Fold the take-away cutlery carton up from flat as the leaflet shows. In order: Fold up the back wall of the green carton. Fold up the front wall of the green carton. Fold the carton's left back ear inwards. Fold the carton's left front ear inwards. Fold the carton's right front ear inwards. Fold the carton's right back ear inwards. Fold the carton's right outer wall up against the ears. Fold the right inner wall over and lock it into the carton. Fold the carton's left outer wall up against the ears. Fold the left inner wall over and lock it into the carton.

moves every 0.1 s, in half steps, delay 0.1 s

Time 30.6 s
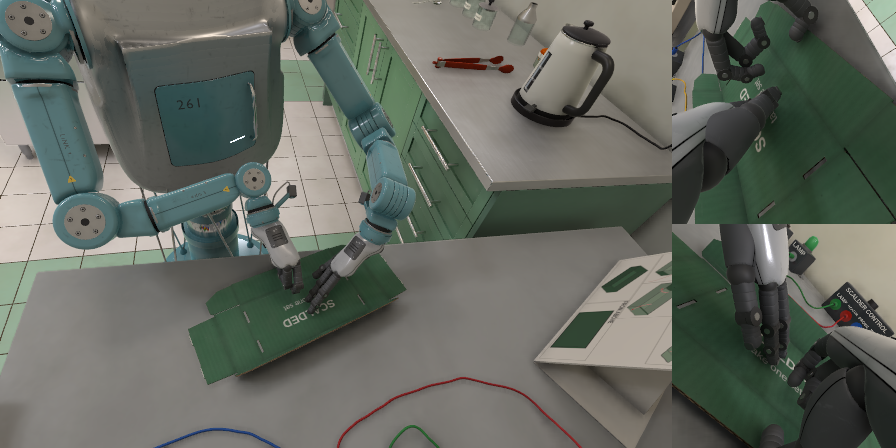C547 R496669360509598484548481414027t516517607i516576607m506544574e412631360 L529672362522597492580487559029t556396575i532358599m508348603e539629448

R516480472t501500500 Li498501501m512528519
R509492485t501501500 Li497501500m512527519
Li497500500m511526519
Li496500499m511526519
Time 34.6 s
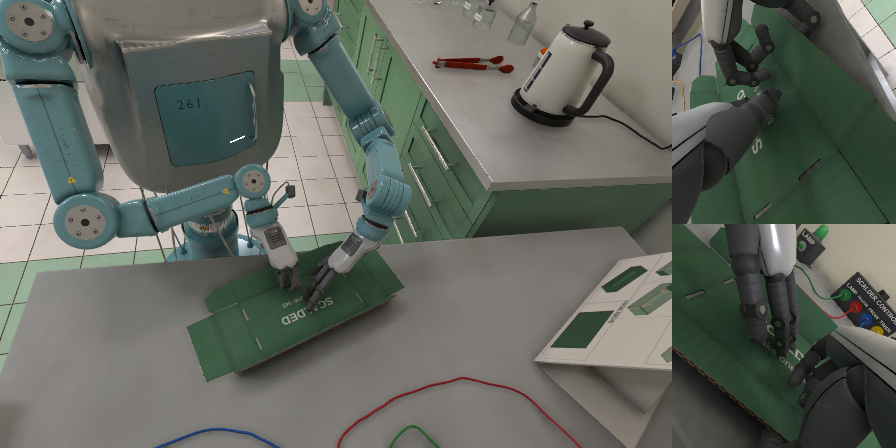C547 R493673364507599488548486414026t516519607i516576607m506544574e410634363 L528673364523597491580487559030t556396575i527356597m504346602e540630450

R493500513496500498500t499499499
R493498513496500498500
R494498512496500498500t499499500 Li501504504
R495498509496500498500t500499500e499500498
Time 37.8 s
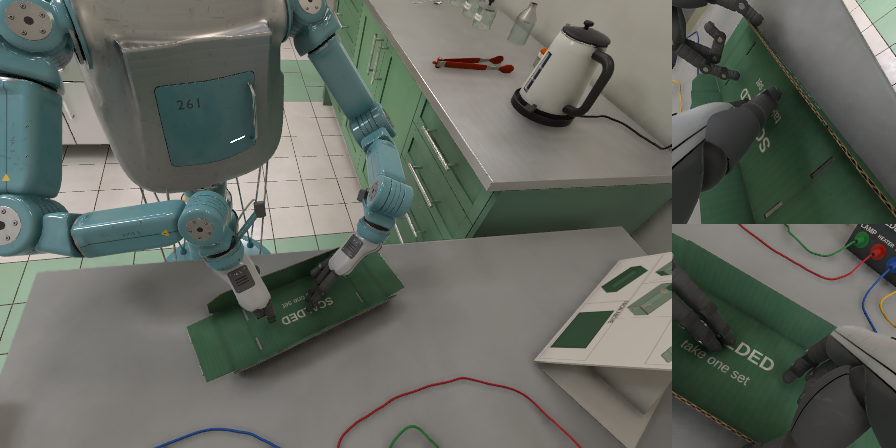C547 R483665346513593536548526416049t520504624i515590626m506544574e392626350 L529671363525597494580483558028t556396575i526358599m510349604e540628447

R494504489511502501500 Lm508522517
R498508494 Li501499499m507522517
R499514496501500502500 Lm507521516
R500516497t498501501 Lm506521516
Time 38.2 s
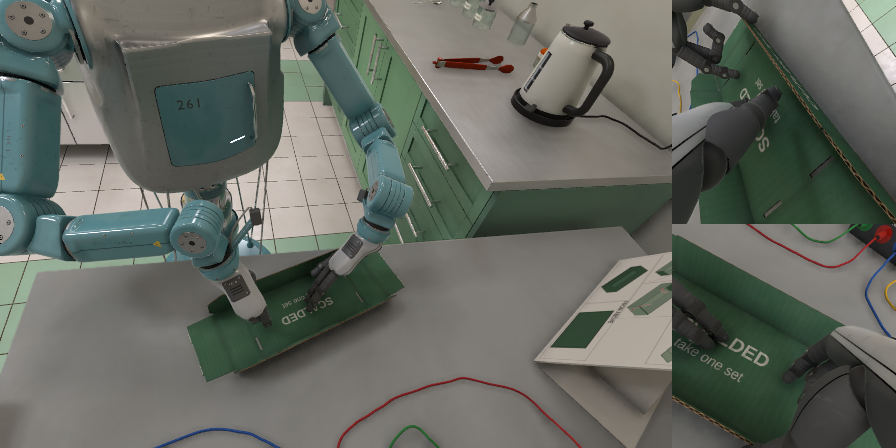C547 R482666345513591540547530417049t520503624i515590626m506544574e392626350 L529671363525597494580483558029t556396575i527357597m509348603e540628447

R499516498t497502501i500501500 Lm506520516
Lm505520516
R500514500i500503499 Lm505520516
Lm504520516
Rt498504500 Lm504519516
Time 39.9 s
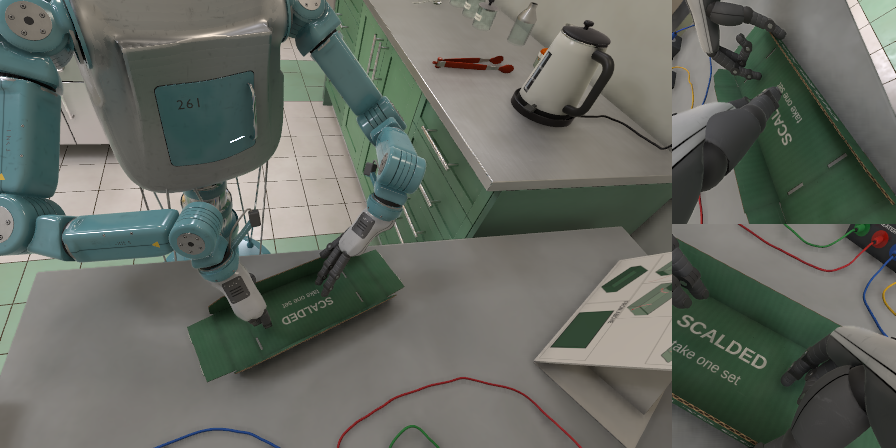C547 R483666345515591538548527416047t517504625i515587626m506544574e391627351 L533655367525596507571477566028t556396575i527357597m505351607e544622445

Rt500502500i500516497 L529482526505462509500
L529482526505464509500
Ri500516497 L526484523505468509500m500499499
Rt500501500i499515497 L522486518503472507500e505506519
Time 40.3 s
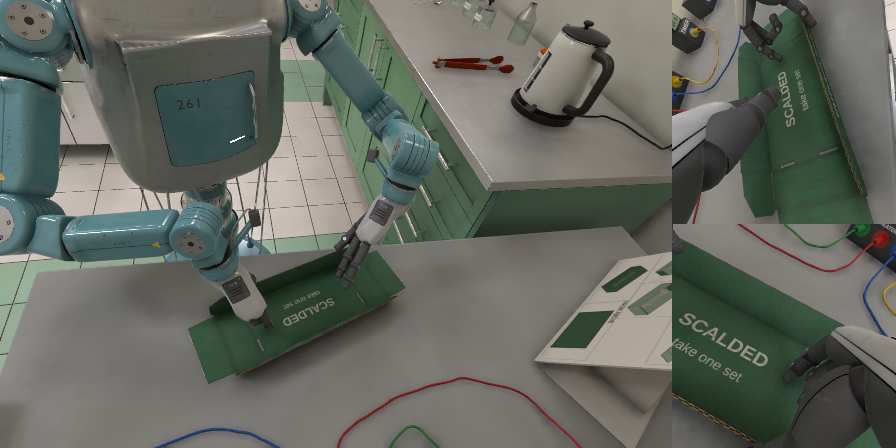C547 R483666345515591538548527416048t517504625i516591625m506544574e391627351 L539651374516598515553479582029t556396575i527357597m504347602e547622451

Ri499514498 L516490510501480504500e500506513
L508498504
Rt500501500i498513498
Ri498511498
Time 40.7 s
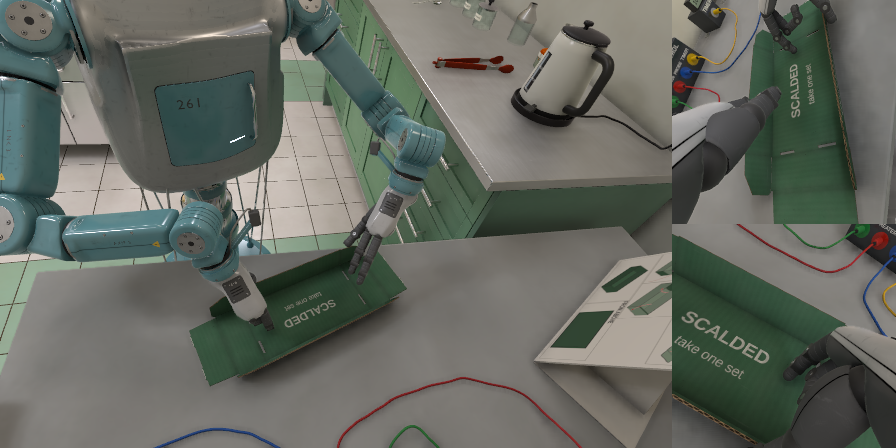C547 R483666345515592537548526416050t517504624i516594625m506544574e391627351 L540649376513598516546479586030t556396575i527357597m504347602e547623452

Ri498510498
hold
Rt501500500i498509498
L503504495
Ri497508499
Rt500501500
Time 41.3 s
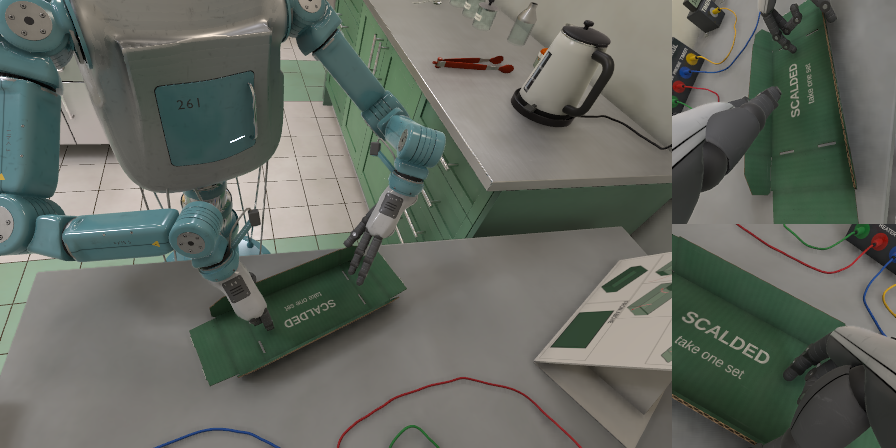C547 R483666345516592537548526416051t517503624i516593625m506544574e391627351 L541649375513598517546479586030t556396575i527357597m504347602e547623452

Ri497508499 L501502494
Rt499501500i497507498
Rt498504501i499501500
Rt499509501i500494501m500500498 L502502499
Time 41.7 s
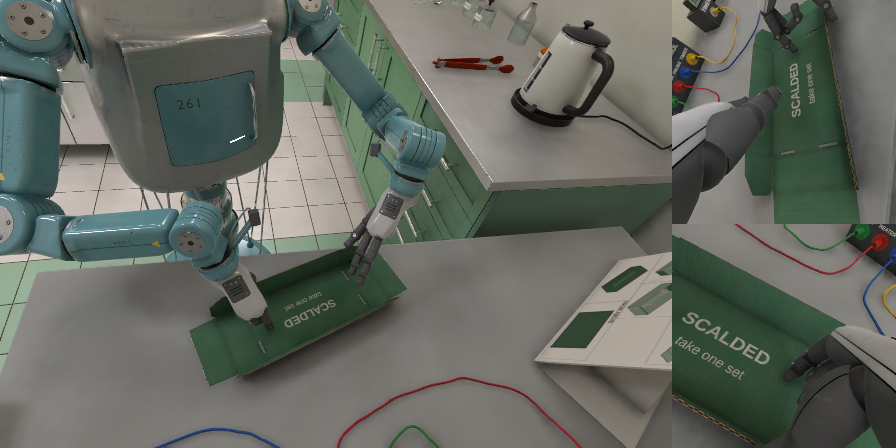C547 R483666345516592537548526416051t517503624i515593625m506544574e391627351 L541649375513598517546479586030t556396575i527357597m504347602e547623452

Rt499514500i500488501m500500497 Lt514509503i499502502m500501501
Rm500500497 Lt529536516i497506505m500505503
Rt499511499i500489500m500500497 Lt523571533i495509507m500511505
Rt499508499m500500497 Lt490598538i495510507m500516504
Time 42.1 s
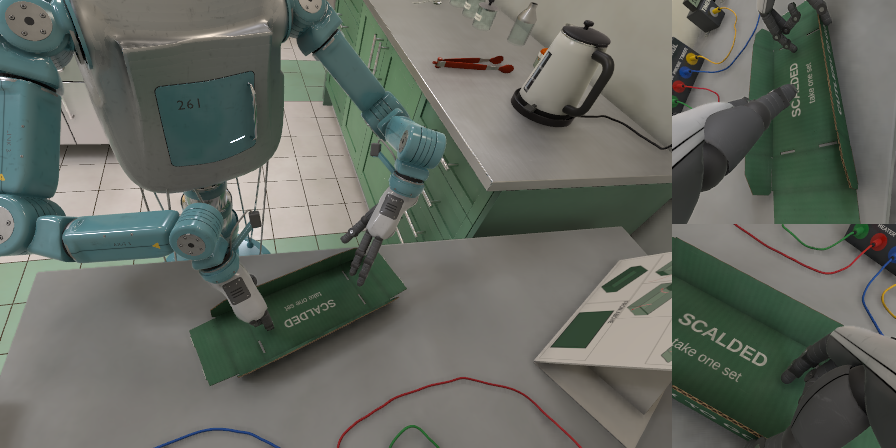C547 R483666344516592537548526416040t517511625i516589626m506544571e391626351 L541650375513598517546479586053t581425589i524362601m504352606e547623452

Rt499507498i499490500m500500497 Lt444605522i497508505m500515502
Rt499506497m500500497 Lt435578503
Rt499506497i499490500m500500497 Lt454542492m500506500
Ri499490500m500500497 Lt479518490i500501501
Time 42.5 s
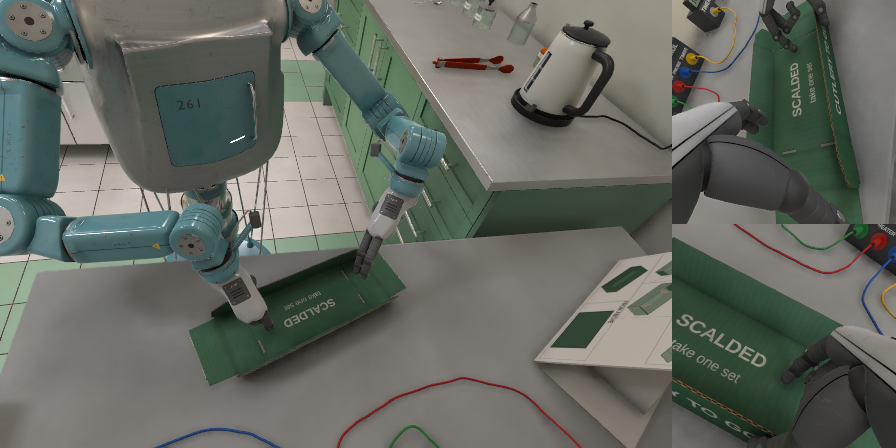C547 R483667344516592537548526416038t516513623i516588626m506544567e391627351 L541650375513598517546479586096t523530612i521370606m504368608e547623452

Rm500500497 Lt493507495
Rt500502499i499495501m500500497 Lt500504496
Rt499499499i499497500m500501498 Lt498501498
Rt499497499i499500500m500501500 L502502496501498502500t499500499
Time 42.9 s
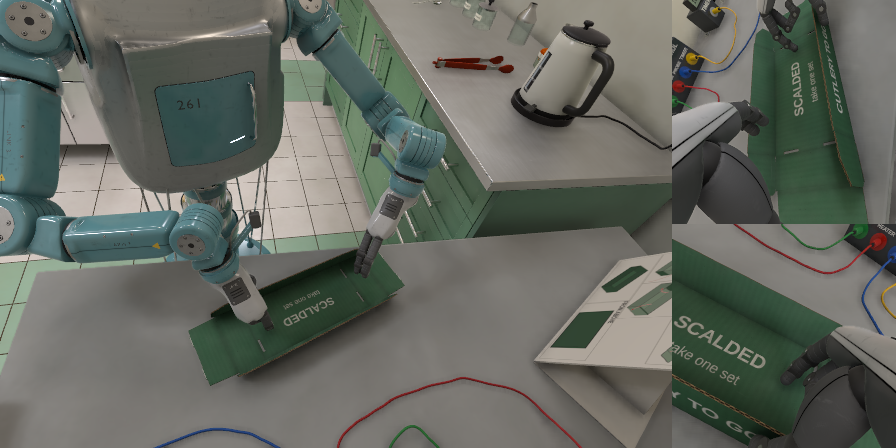C547 R483667344516592537548526416038t516513622i516587626m506544564e391627351 L541649375513598517546479586096t517536607i521370607m504370608e547623452

Rt499496499i499501500m500500502 L512506493501490502500t498500499
Ri499501500m500500504 L523512487503478503500
Rt500498500m500499504 L530516483504470505500
Ri499502500m500500504 L535518480502464506500
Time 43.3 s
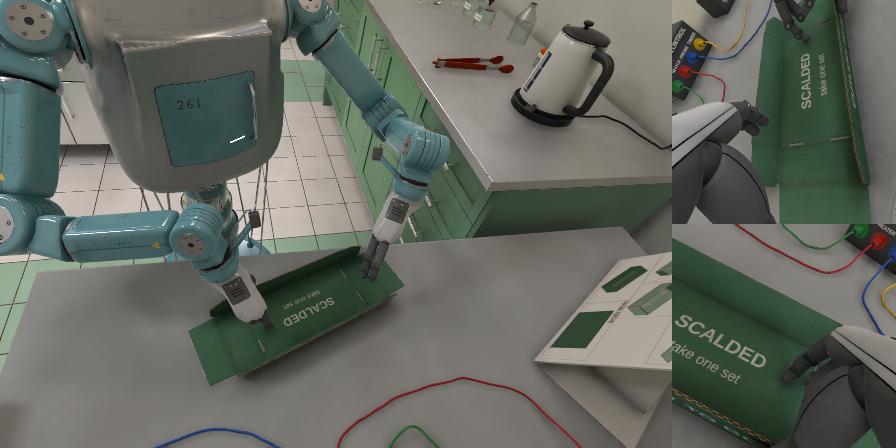C547 R483667344516592537548526416044t515508621i517588625m506544567e391627351 L544651373508598520535479591096t516536606i521370607m504370608e546623451

Rm500500504 L539518479502462506500
Rm500500503 L541518480502462506500
L538516480501466504500
Rt500500499m500500502 L532520482501470504500
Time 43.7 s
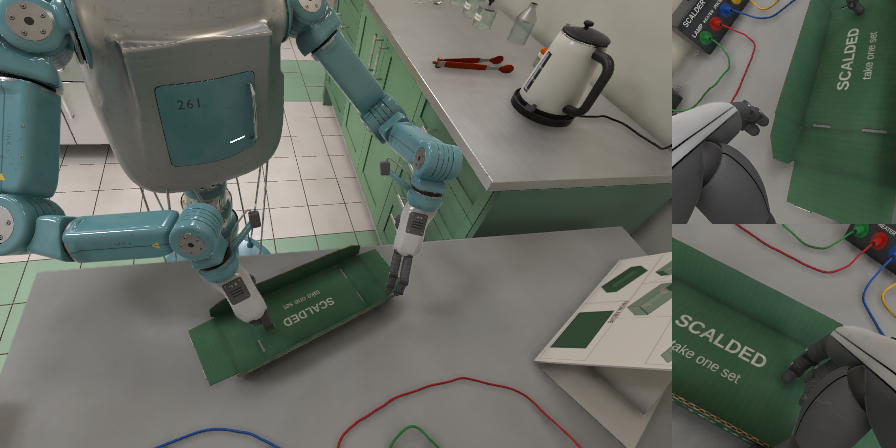C547 R483667344515592537548526416045t515506622i517589625m506544571e391627351 L552655369498598522510478597096t516536606i521370607m504370608e546623449

L514544492504470505500
L493568503505468506500
Rt500501500 L475558523502476506500
L467528539500488503500
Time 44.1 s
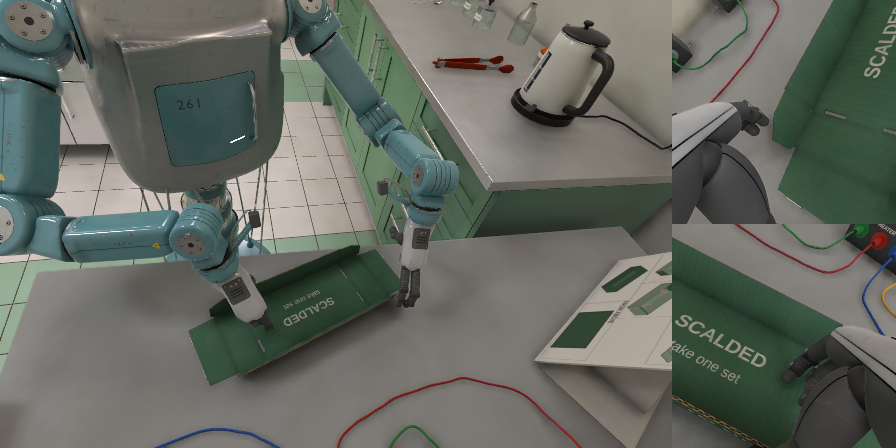C547 R483667344515592537548526416046t515505621i517588625m506544572e391627351 L551665370489597523491476597096t516536606i521370607m504370608e542628451

L458498547
L447482543
Rm500500501 L434478520
L429484495
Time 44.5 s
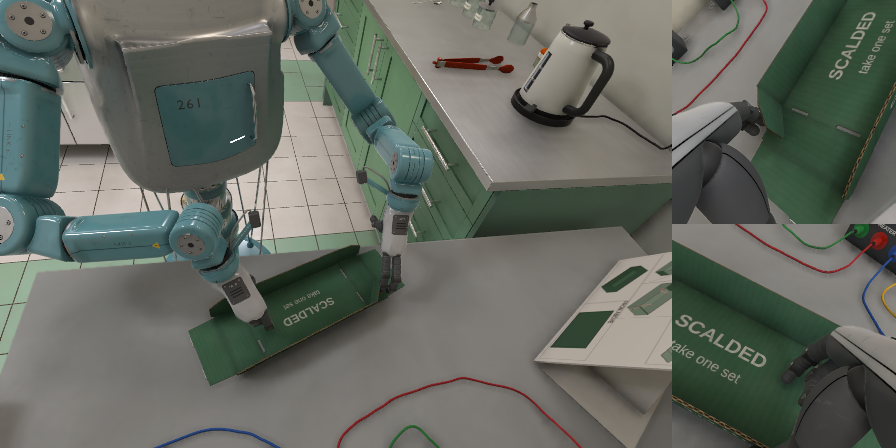C547 R483667344515592537548526416046t515506621i517589625m506544572e391627351 L540662378489597522489477597096t516536606i521370607m504370608e541632459

L434498466501500502500
L446508446
L467512452
L486510467
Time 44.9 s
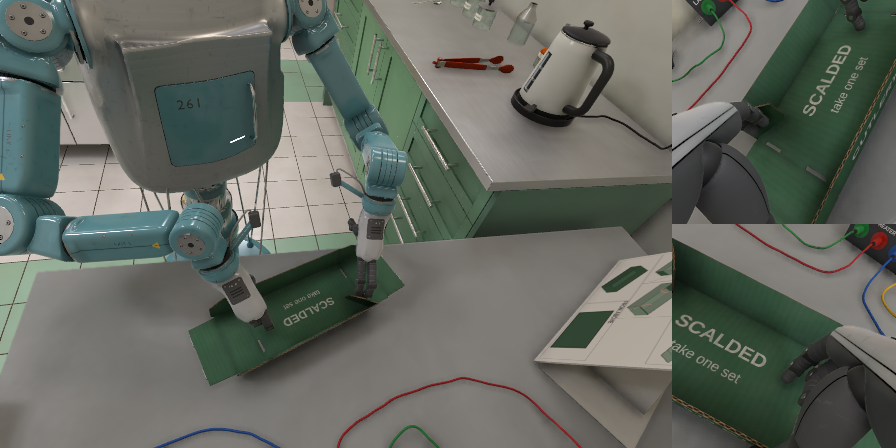C547 R483667344515592537548526416046t515505621i517589625m506544573e391627351 L529663370489597523489476596096t516536606i521370607m504370608e536633451

L499508480
L503504485
L503488487
L502472490497498500500
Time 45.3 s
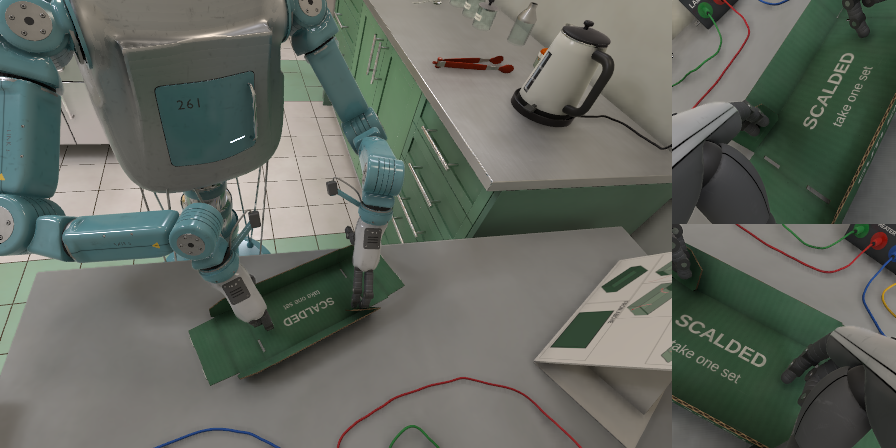C547 R483667344515592537548526416046t515506621i517589625m506544573e391627351 L529663367489597523489476597096t516536606i521370607m504370608e536632448

L496464498491490502500
L489466506488486502500
L492480506491490502500
hold
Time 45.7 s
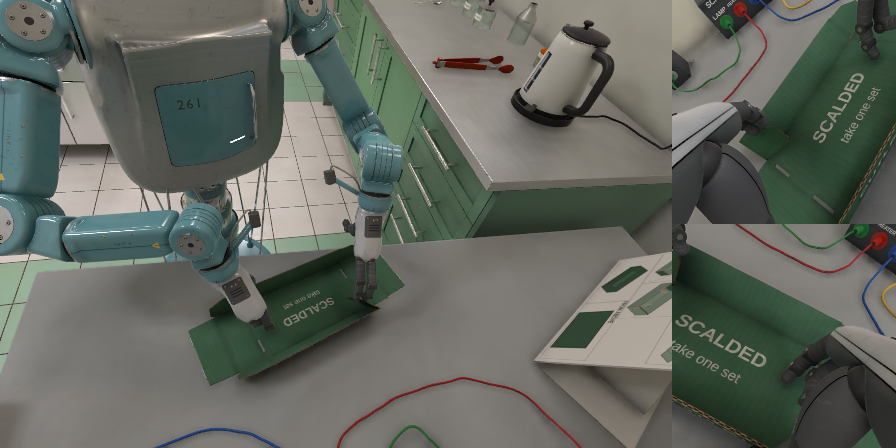C547 R483667344515592537548526416046t515506621i517589625m506544573e391627351 L527656367486598515483483597096t516536606i521370607m504370608e536633450

hold
hold
hold
hold
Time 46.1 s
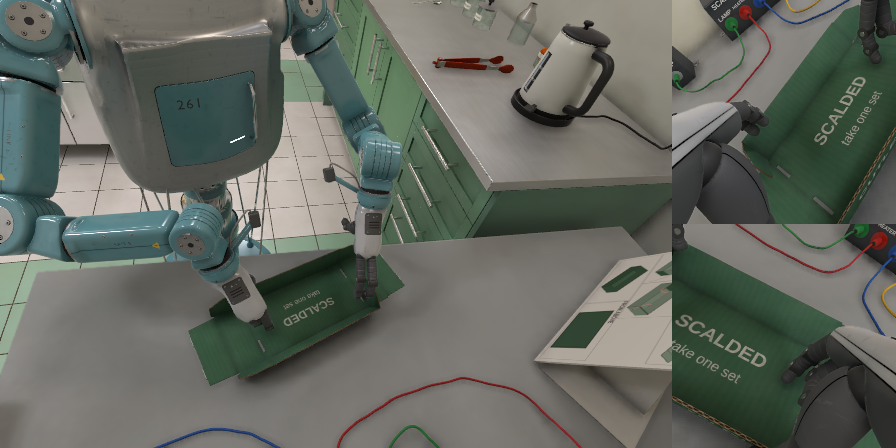C547 R483667344515592537548526416046t515505621i517589625m506544573e391627351 L527656367486598515482483597096t516536606i521370607m504370608e536633450

hold
hold
hold
L505500503492494499500t500495506i500505505m500505505
L509498508482486499500t500489509i500511509m500511509
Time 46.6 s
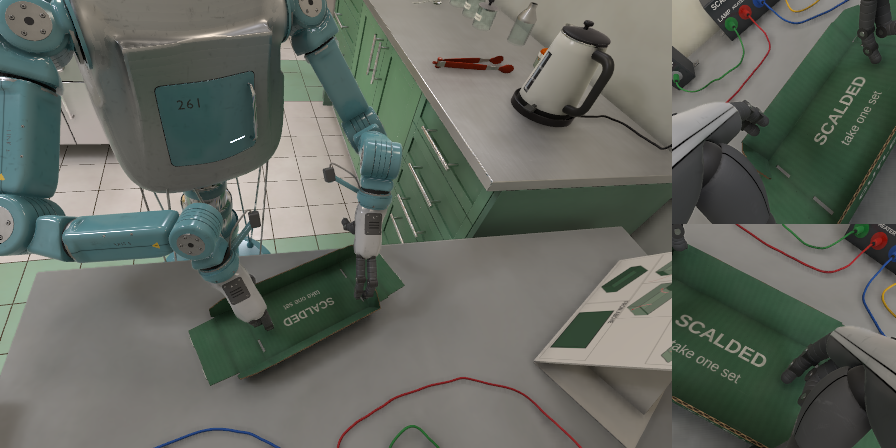C547 R483667344515592537548526416046t515505621i517589625m506544573e391627351 L527656367486598514482483597096t516536606i521370607m504370608e536634451

L513496513476482499500t500489509i500512510m500512510
L516494513473480499500t500490507i500513509m500512509
L517494515469478497500t500493504i500513508m500512508
L515494516468478495500t500495503i500512507m500513507
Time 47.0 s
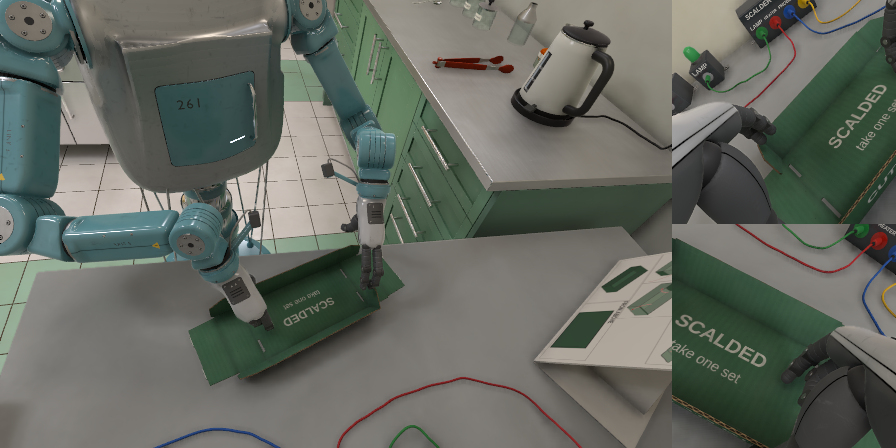C547 R483667344515592537548526416046t515505621i517589625m506544573e391627351 L530655369487599494469501595096t515524616i521384618m504383619e534638463

L514496514471480495500t500496502i500505503m500506503
L512498511475482494500t500496502i500505502m500505502
L511508514474484493500t500494504
L514520517472486491500m500501501
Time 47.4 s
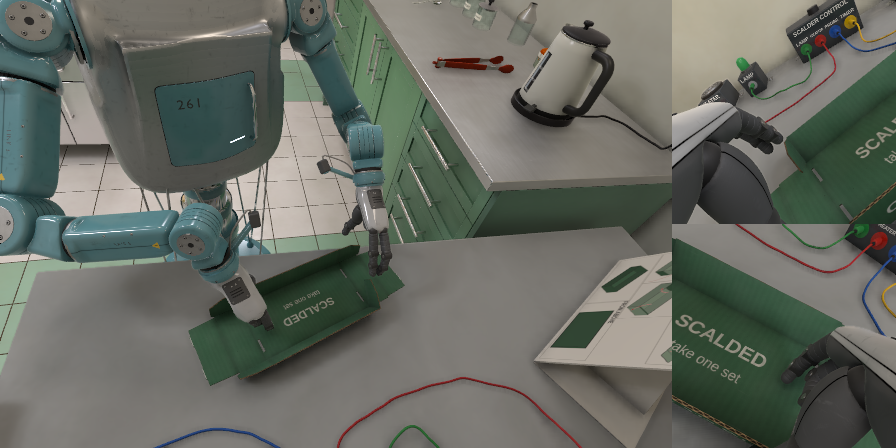C547 R483667344515592537548526416046t515505621i517589625m506544573e391627351 L533653372493596472456522587096t516518619i521393623m505393624e528643475

L516536520474488490500t500488503i500512504m500507502
L519542511477492490500t500496501i500500501m500501500
L524528476487496493500t500487504i500505502m500504501
L527508437t500503500i500495498m500497499
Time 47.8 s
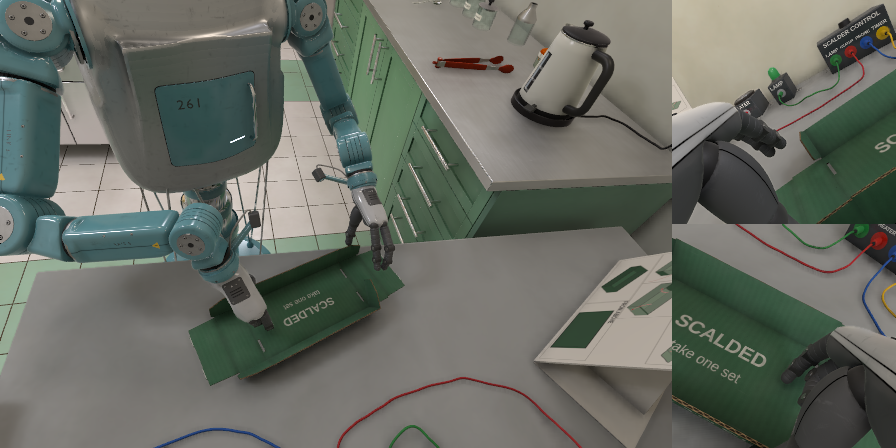C547 R483667344515592537548526416046t515506621i517589625m506544573e391627351 L536660374502590456452540578096t516510623i521399626m505397626e521646484

L506496418t500502500
L474496423t500505498
L443500446t500503499
L430502467
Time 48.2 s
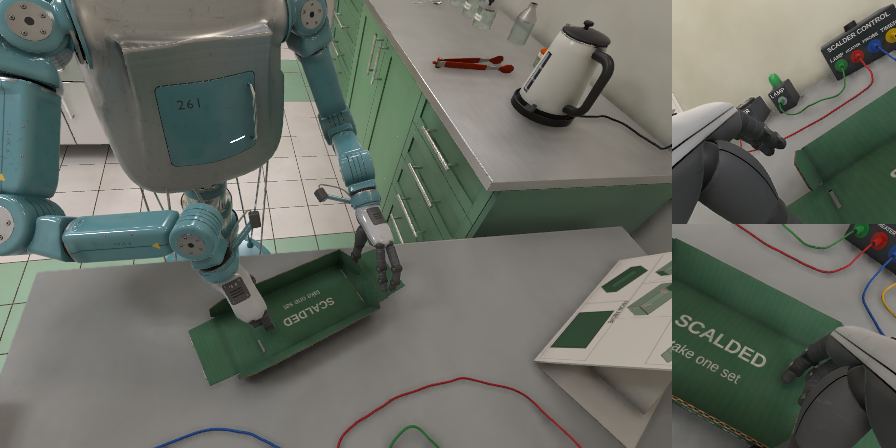C547 R483667344515592537548526416046t515506621i517588625m506544573e391627351 L535659359503589455453541578096t515512623i521399626m505394625e518648469

L439504488
L460504501
L478504508t501500500
L488500507t501499500
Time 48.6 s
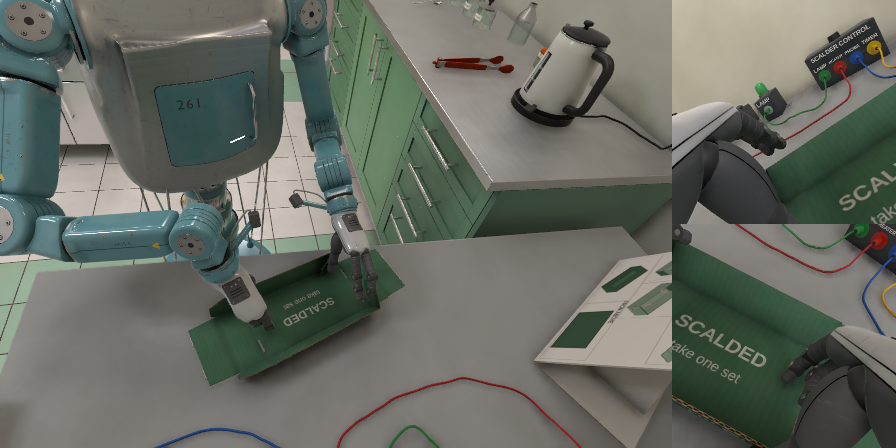C547 R483667344515592537548526416046t515506621i517589625m506544573e391627351 L524660357503589455453541578096t515513623i521399626m505394625e511650468

L494484502
L499470498504500502500
L503458495513498503500
L504458492518498503500t500501500
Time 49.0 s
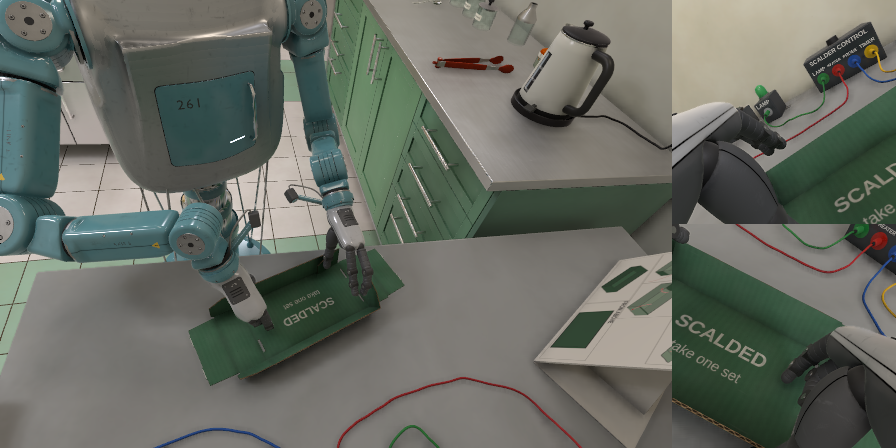C547 R483667344515592537548526416047t515505621i517589625m506544573e391627351 L523656358503590457452539579096t516511623i521399626m505394625e512649464

L502472493
Le511494486
hold
hold
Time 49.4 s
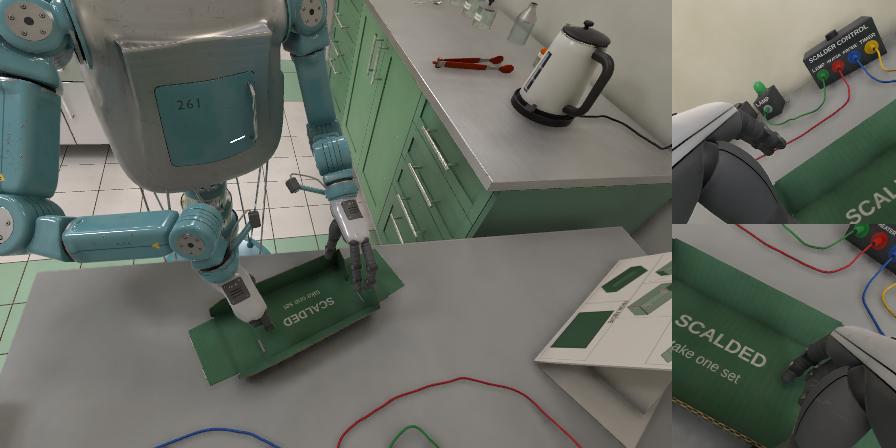C547 R483667344515592537548526416046t515505621i517589625m506544573e391627351 L523651358502593463451533581096t515512623i521399626m505394625e513648460

hold
hold
hold
hold
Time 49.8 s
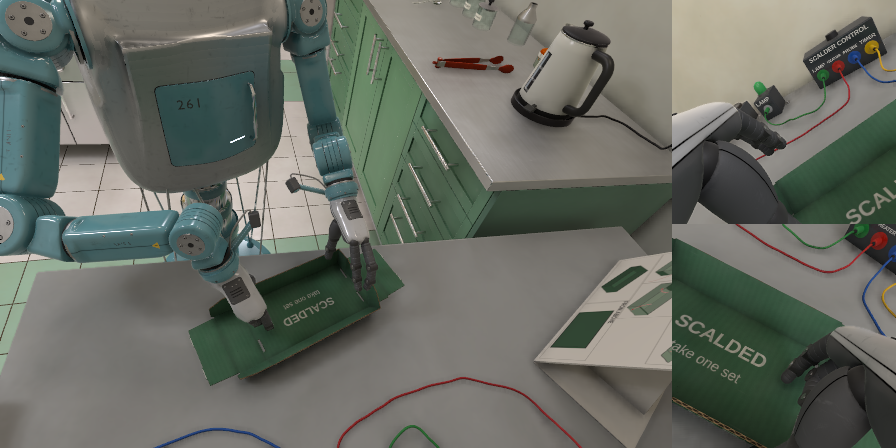C547 R483667344515592537548526416046t515505621i517589625m506544573e391627351 L523651358502593463451533581096t515512623i521399626m505394625e514648460

L503504487508500504500t500503499i500492497m500496499e521488478
L504506473516500507500t500510495i500484493m500491495e539476456
L507510464523498510500t500512493i500481490m500486491e545466438
L507514461530498512500t501516490i500480487m500487491e540458429
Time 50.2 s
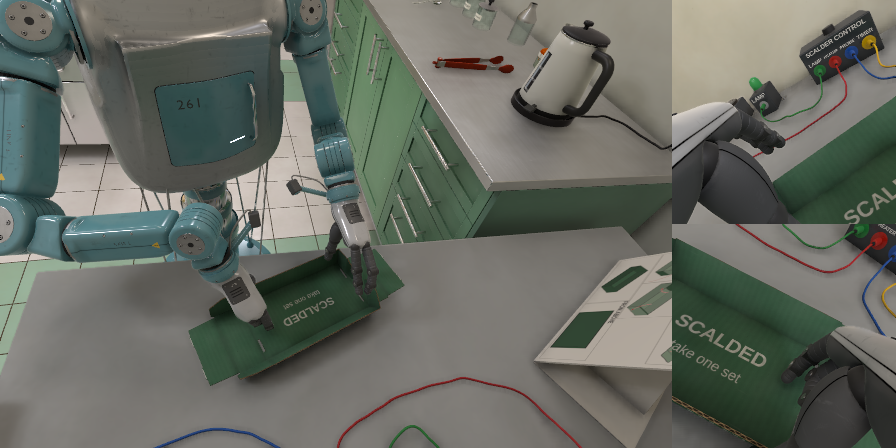C547 R483667344515592537548526416046t515505621i517589625m506544573e391627351 L523652355499595470450525583096t516518621i521392623m504389622e520644453

L505516462534500514500t498515488i500482486m500487490e541450426
L502518465534500514500t498512490i500487489m500488491e537444429
L499526473536500512500i500493492e529448438
L496532483536500512500i500497497e518452447
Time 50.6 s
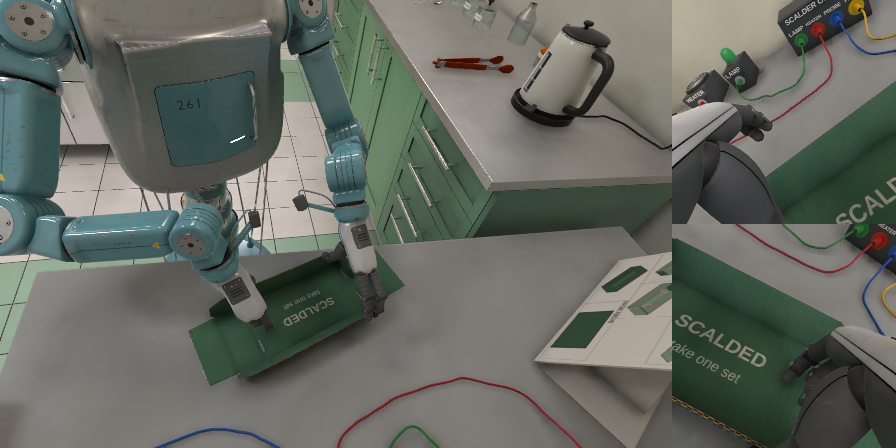C547 R483667344515592537548526416046t515505621i517589625m506544573e391627351 L524655348490599494448500585096t514535608i521372609m504373611e527633438

L494538492533500512500t501501499e510464458
L491540502529500510500e502478470
L486534514519500508500e495496491
L483520524509500505500
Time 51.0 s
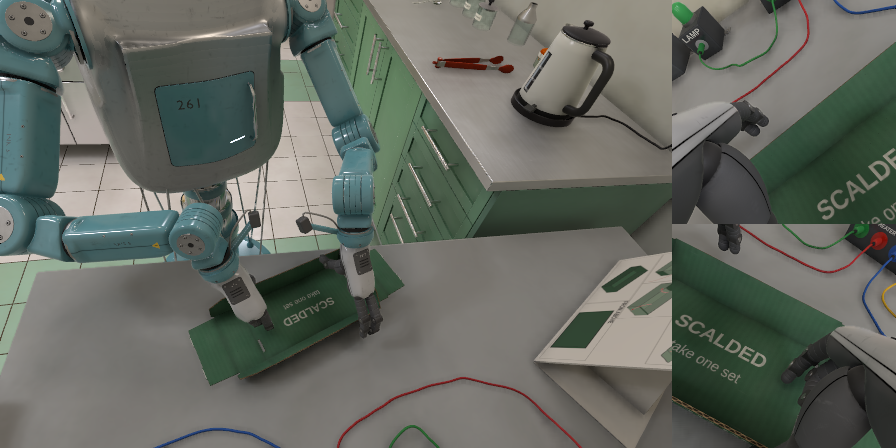C547 R483667344515592537548526416046t515505621i517589625m506544573e391627351 L522663349482597516449477583096t515536607i521370607m504370609e528628432

L483512529
L484508525
L488508520499502498500
L491510515496502498500i500502501
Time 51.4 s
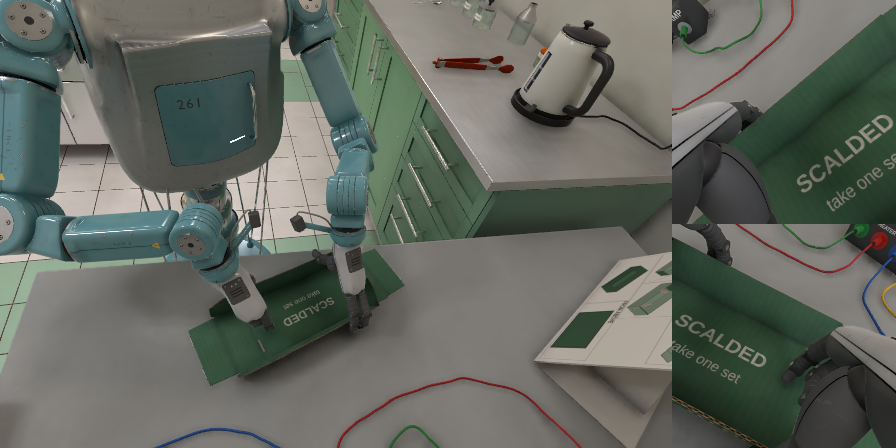C547 R483667344515592537548526416046t515505621i517589625m506544573e391626351 L518664354481597517449475583096t515536607i521368606m504370609e528631436

L495514509493500495500
L498514504491500495500i500503502
L498514501491500495500i500503502
L500512500492500496500
